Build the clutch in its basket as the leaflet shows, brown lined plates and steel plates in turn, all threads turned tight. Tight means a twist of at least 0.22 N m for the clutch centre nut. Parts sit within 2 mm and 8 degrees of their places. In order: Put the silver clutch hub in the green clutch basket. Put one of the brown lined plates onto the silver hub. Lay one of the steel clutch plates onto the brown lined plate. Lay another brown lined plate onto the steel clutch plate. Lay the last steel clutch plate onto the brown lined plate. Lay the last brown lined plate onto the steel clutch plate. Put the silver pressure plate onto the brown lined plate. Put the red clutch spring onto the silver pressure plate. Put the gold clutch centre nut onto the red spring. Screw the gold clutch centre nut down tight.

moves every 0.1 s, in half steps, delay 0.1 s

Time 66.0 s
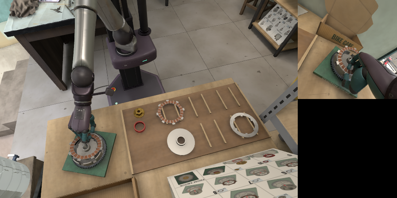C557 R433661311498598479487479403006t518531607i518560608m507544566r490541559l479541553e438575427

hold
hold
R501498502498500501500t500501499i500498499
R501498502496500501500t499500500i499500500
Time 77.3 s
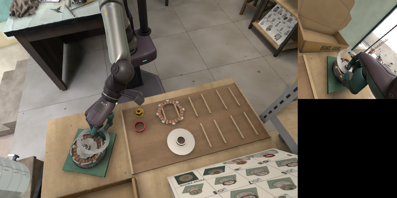C557 R446647308482596478440471425003t517533607i518558608m507544566r490541559l478541554e457575424

R463550496
R483550499
R496534501
hold
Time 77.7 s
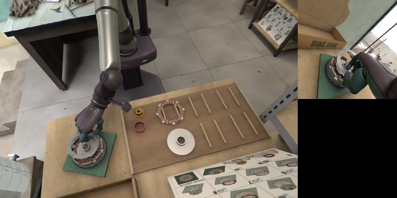C557 R438654306481596478440471426003t517533607i518558608m507544566r490541559l478541554e456576421

R501502502
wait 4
R501500502
hold
hold
hold
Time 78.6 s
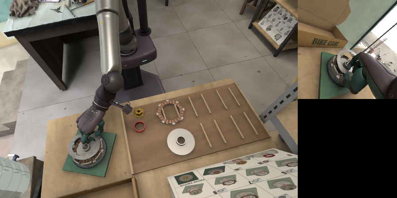C557 R438657306481596478440471426003t517533607i518558608m507544566r490541559l478541554e456577420

hold
R499500502498506501500
R499502502498512501500
R498504501
R498506501
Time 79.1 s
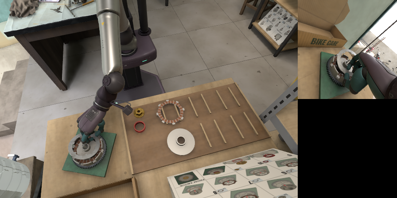C557 R438657307480595478437470429003t517533607i518558608m507544566r490541559l478541554e457577420

R498508501
R499508502
R499510502
R499510502
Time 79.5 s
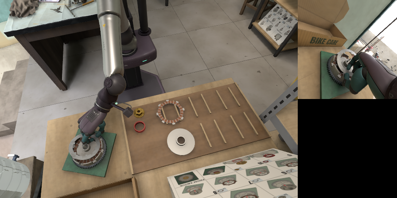C557 R438659306480595478436470429003t517533607i518558608m507544566r490541559l478541554e457577418

R499510502
R499498502
hold
R498496501
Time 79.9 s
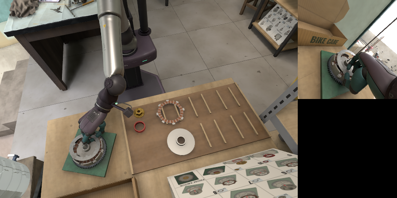C557 R438659307480595478436470429003t517533606i518558608m507544566r490541559l478541554e458578418

hold
hold
Rt502501500
Rt501501499
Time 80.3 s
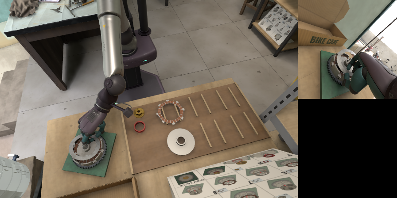C557 R437659306480595478436470429003t517533607i518558608m507544566r490541559l478541554e457578418

R499498502497500503500t500501500i500499500
R501498502492500507500t499499500i500501500
R501496504485500513500t500496501i500503500
R503496503482500516500t500494501i500505500
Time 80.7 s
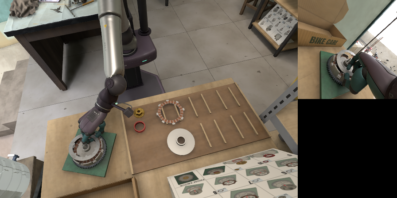C557 R437659306478594476437467430003t517533606i518559609m507544566r490541559l478541554e458578418

R501496504485500513500t500493502i499508499m500500503r500500502l500499502
Rt500494501m500500505r500501503l500499504
R498500501497500503500t500495500i499503500m500500506r500500504l500499503
Rt501497499m499500505
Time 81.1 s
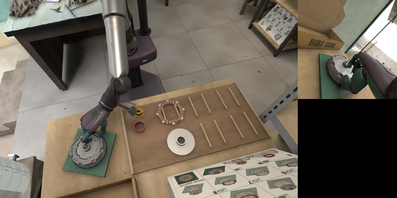C557 R438658306472591468439458433014t517526607i517567608m507543570r490541562l478540556e461577419

Ri500499500r500500502l500500502
R498498501r500500502
R499482502t501500500m500500501
R499464502t500501500l501500501
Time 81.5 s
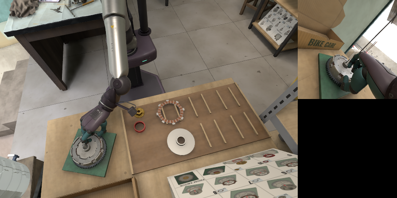C557 R437658306471590468439457433015t517525606i517566608m506543574r490541564l478540558e461578419

R498446501t500503500r500499501
R498442499t500503500l501499501
R491452492507492496500r500499501
R486466487516484491500
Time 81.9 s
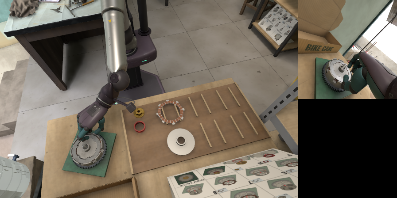C557 R437650306471590468439457433013t518527606i517566608m506543574r490540566l479539559e460576422

R480480483523476487500
R480488481525472484500
R481492478525470484500
R481496478527470484500
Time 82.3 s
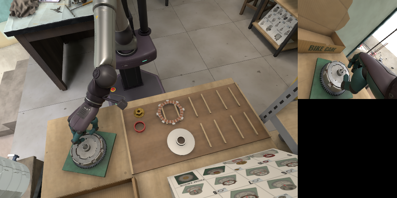C557 R435647303482596477446471421012t518528606i517566608m506543574r490540566l479539560e455575422

R481498476527470484500
R479498477527470484500
R479498479527468484500
R482496480525470484500
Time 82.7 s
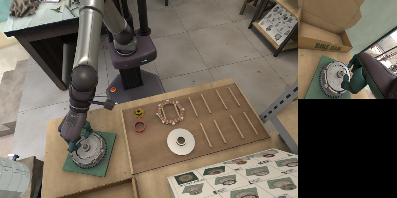C557 R432647300493599491459489409012t518528606i517566608m506543574r490540566l479539560e445578418

R486496487518478489500
hold
R498498501
hold
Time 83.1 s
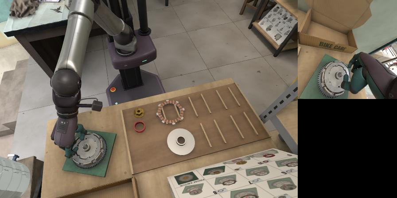C557 R430647298500600500470500405012t518528606i517566608m506543574r490540566l479539560e436583413

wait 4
R501498502
hold
hold
Rt499490501i499511500
Rt497484509i497520512
Rt498478516i497523517
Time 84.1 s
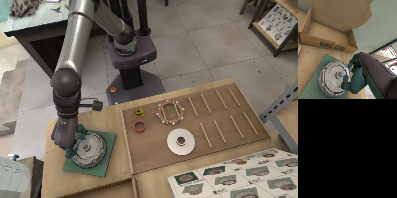C557 R430647298500600500470500405019t517523607i517571608m506543574r490540566l479539560e436583413

Rt499480516i499515515
Rt502486509i501506506
Rt500495503i501503501
Rt499498501
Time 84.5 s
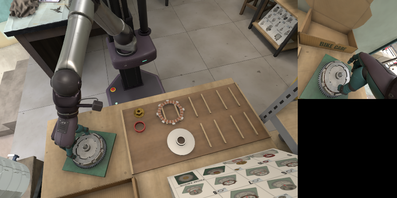C557 R430647298500600500470500405052t517500624i515591625m506543574r490540566l479539560e436583413

Rt500499500
Rt499499500
hold
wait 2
R501512502
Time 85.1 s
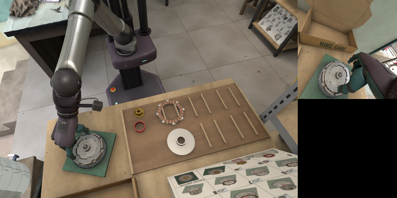C557 R430647298500600500470500405054t515500624i515593625m506543574r490540566l479539560e436583413

R501524502
R501536502
R501538502
R501534502
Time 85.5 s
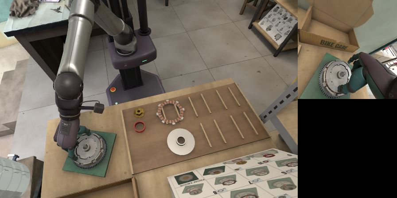C557 R430651298500600500470500405054t515500624i515593625m506543574r490540566l479539560e436583412

R501530502
R501518502
hold
hold
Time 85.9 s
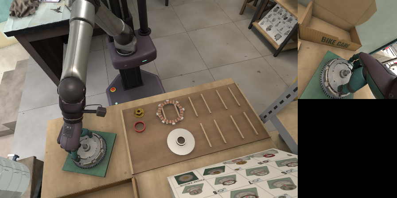C557 R431656298500600500470500405054t515500624i515593625m506543574r490540566l479539560e436584411

hold
R499500502
R499502502
R499504502
R501506502
R501508502
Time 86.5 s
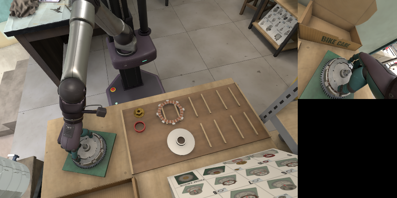C557 R430657298500600500470500405054t515500624i515593625m506543574r490540566l479539560e436584411

R501508502
R501498502
Ri500501501
hold
hold
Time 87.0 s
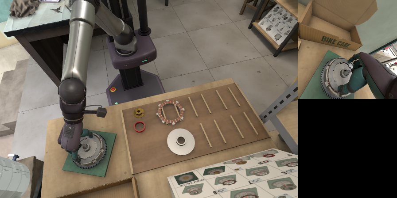C557 R431657298500600500470500405054t515500624i515594625m506543574r490540566l479539560e436584411

hold
Ri500499500
Rt500501500i500502500
R501500502t500505500i500497500m500500499r500500499l500500499
R501502504500504500500t500507501i500496501m500500497r500500497l500500497
R501504504500506500500l501500497
R502506506500508500500i500496500m500500497r500500497
R501506504500508500500t501505500i501495500m500500497r500500497l501501498
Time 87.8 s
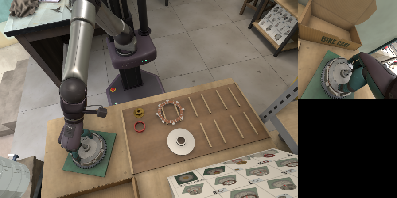C557 R431657298500600500468500405048t515504625i515592627m506543572r490540563l479539557e437583411

R501502504500508500500t500501500i500498500m500500497l500500498
R503502503500508500500t501499500i500501500m500500497r500501498l500501498
R503502503500508500500t501500500
R503500503500508500500m500500501r500501500l500501500
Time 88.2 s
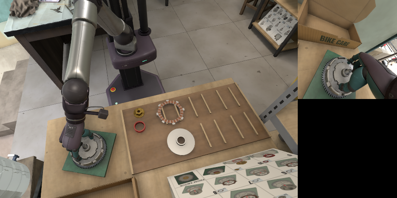C557 R431657298500600501464501407047t514505625i515591626m506543568r490540561l479540555e438583411

R503500503500508500500t501500500r500500501l500500501
R503500503i500500499m500500503r500500502l500499502
Rr500500502
Rm500500502r500500502l501499502
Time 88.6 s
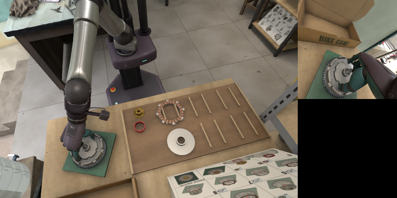C557 R432658299500600501460501408048t515504625i515592626m506543570r490541562l478540556e440583411

hold
Rt500501499m500500502
R501498502r500500501l500500501
R501484502i500499500
R501462504t500501498i500498500
R507444510t500496500i500502500m500500503r500500502l500500502
R518436518t500495500i500500499
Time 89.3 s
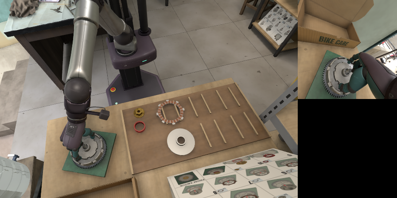C557 R432656299500600501460501408047t515506624i515591625m506543572r490540564l479539558e440583411

R543446533500494500500t501502497i500490489l500500501
R570460548500486500500t501512488i501486483
R594478564500480500500t501513483i501488484
R606490571500476500500t500510486i501491492
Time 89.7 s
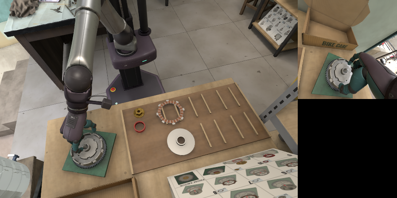C557 R437646303500600500462501407039t516508620i515581616m506543574r490540566l479539560e443579417

R612498576500476500500t501510493i501495498
R614502577500474500500t500506498i501495500
R616504577500474500500t500504499i500496500
R614506577500474500500i500497500
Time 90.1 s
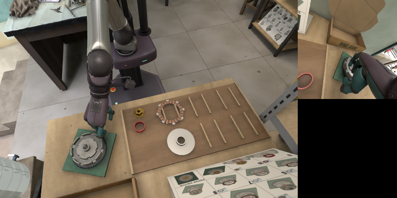C557 R456646315500600500476500403022t517521607i517573608m506543574r490540566l479539560e447573428

R616506577499474498500t500501500
R614506577499476498500t500501500
R614508575499476498500t500499500i500498499
R614512575500474500500t500499500i500500499
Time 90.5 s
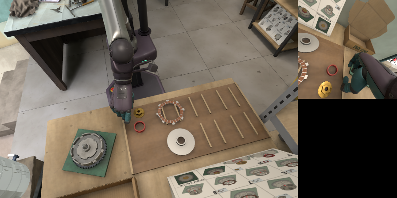C557 R476647328500600500491500400019t516523606i517570608m506543574r490540566l479539560e451570438

R612520576500474500500t500501500i500501500
R609528574500474500500
R604538570500476500500i500500501
R594550564502478499500e505502494
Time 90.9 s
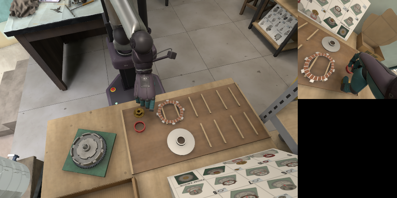C557 R495650341500600499506499400019t516523606i517570607m506543574r490540566l479539560e454569444

R575554551502482499500e504502484
R550556537e504504478
R529540521
R512522511
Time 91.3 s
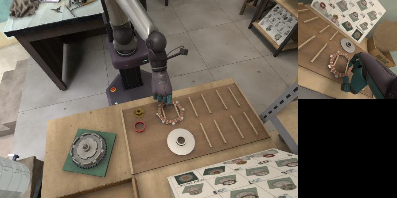C557 R509659350500600500517500401018t516524606i517570608m506543574r490540566l479539560e455569442

R503506503
hold
hold
hold
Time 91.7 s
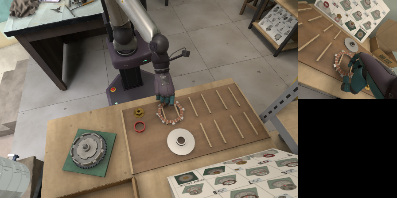C557 R511662351500600500517500401018t516524606i517570608m506543574r490540566l479539560e455570441

hold
R496498501
R496498499
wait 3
R497512503
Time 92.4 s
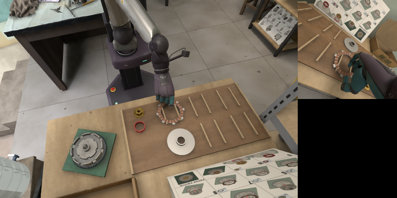C557 R511662351500600500517500401018t516524606i517570608m506543574r490540566l479539560e455570441

R497524503
R497538505
R497540505
R499534504
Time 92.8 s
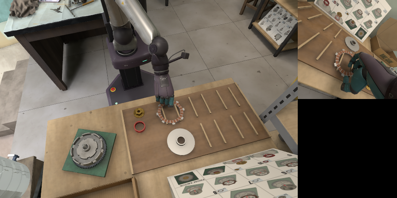C557 R511665351500600500517500401018t516524606i517570608m506543574r490540566l479539560e456570439

R499524502
R498514501
hold
R496500501498500501500
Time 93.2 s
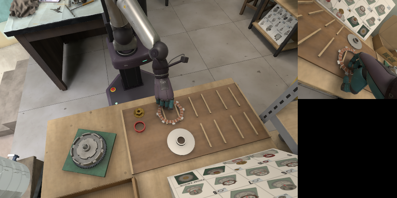C557 R511670352500600500517500401018t516524606i517570608m506543574r490540566l479539560e457571437

R499498502t501505500i501495500
hold
Ri501495500
Ri500495500
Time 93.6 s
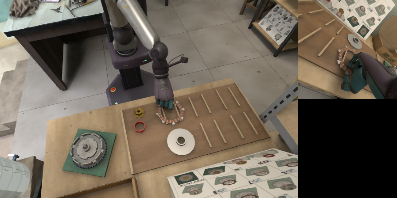C557 R511670352500600500517500401013t517527606i518566608m506543574r490540566l479539560e457571437

Rt500501500i500495500
Rt500502500i500495500
Rt500503500i501494500
Rt500499500i500499499
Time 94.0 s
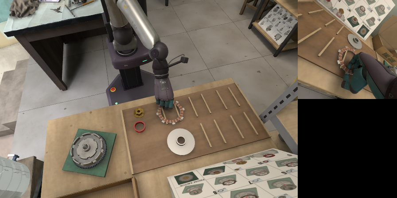C557 R511670352500600499517500401008t517529607i518561609m506543574r490540566l479539560e457571437

Rt500502499i500497498m500500498r500500499l500500499
Ri500497497m500500497r500500497l501500497
Rt501504498m500500497
Ri501496499m500500497r500500497
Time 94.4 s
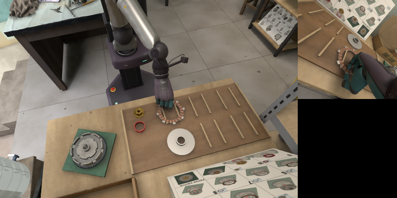C557 R511670352500600500517500401006t517530606i518560608m506543572r490540564l479539558e457571437

Rt500502499m500500497r500500497l500500498
Rm500500497l500500498
Rm500500497r500501497l500501498
R498500501
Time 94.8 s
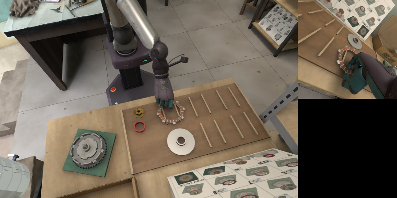C557 R511670352500600499517500401006t518531606i518560608m506543568r490540561l479539555e457571437

R498498501
R498484501
R498466501
R498436501
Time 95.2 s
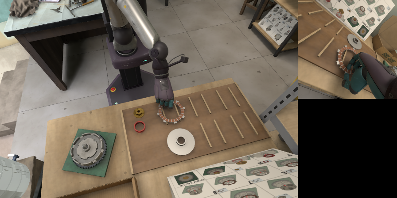C557 R511669352500600500517500401006t518531607i518560608m506543567r491541560l479540554e457571437

R494416502
R482408495498502499500
R464414483498506499500
R434430467496510499500
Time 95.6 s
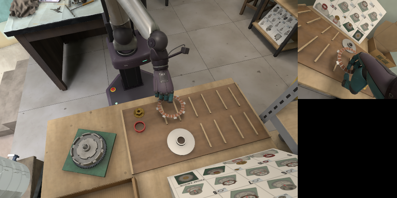C557 R509656351500600499516499401006t517531607i518560609m506543567r491541560l479540554e455569444

R407446454494512500500
R386466446492514500500t500501499i500497498m500501500
R378478440490516501500
R374490439490516501500r499500500
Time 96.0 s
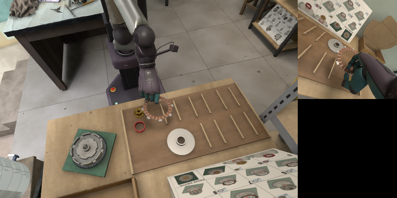C557 R494647343500600495509495401006t517531607i518560608m506544567r491541560l479540554e453568449

R373496437489516499500m500500501r499500501
R374500439489516499500
R374500439487518500500
R374500439488518501500
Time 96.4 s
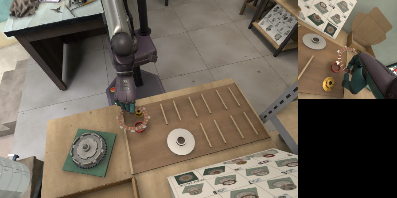C557 R473647332500599490500490401006t517531607i518560608m506544568r490541560l479540555e452569447

R374500439490516501500
R376500438490516501500e469510457
R376500438490516501500
R383502442490516501500
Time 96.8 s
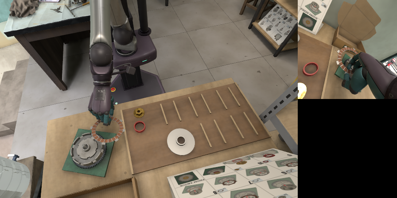C557 R452647321498599484490484402006t517531607i518560608m506544568r490541560l479540555e448570440

R396506449490512501500
R420522461494508500500
R442538473
R467550487
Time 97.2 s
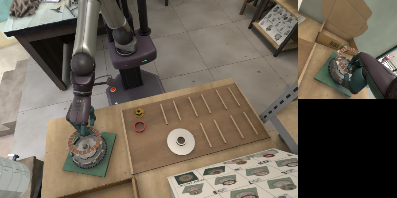C557 R435649312497598480484479404006t517531607i518560608m506544568r490541560l479540555e443572433

R486548496
R498532501
hold
R499502502
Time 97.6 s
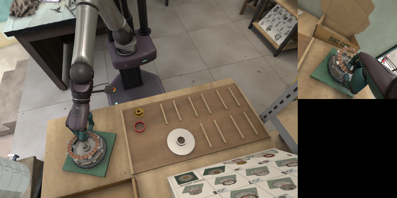C557 R432657310497598479483479404006t517531607i518560608m506544568r490541560l479540555e441574428

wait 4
R501498502
hold
hold
R501500502
R503502503498502501500
R503504503
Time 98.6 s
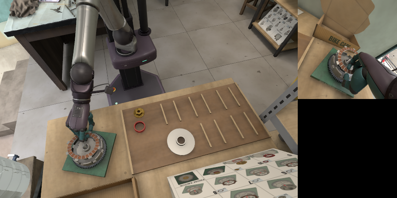C557 R432657310497598479483479404006t517531607i518560608m506544568r490541560l479540555e441574428

R503506503
R501508502
R501512502
R500512500
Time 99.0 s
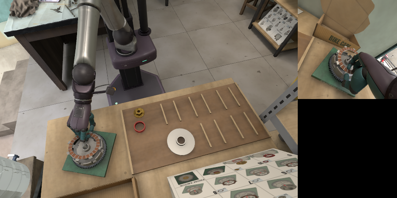C557 R433658311496598479482478404006t517531607i518560608m506544568r490541560l479540555e442574428

R499512502
R499510502
R499512502
hold
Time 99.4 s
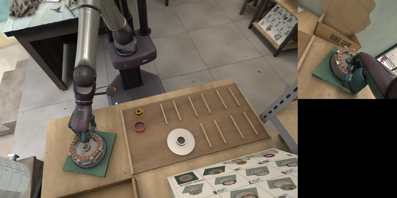C557 R433660311496598479482478404006t517531607i518560608m506544568r490541560l479540555e442574427

R500506500
hold
hold
hold
